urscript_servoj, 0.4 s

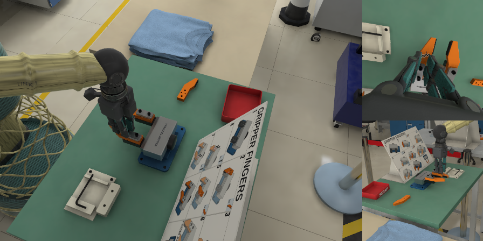R joints 133 20 51 97 -50 -70 60, 739 -22 100, 0 -1 -100, 11 99 -1, 16. Torso joints 455. Camera 1060 -401 787, -21 55 -81, 92 38 2
servoj([2.3243, 0.3557, 0.8869, 1.6843, -0.8716, -1.2233, 1.0550])
rq_move(217)
set_torso([0.455])

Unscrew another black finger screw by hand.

servoj([2.4223, 0.2301, 0.7151, 1.6562, -0.6846, -1.1168, 1.8695])
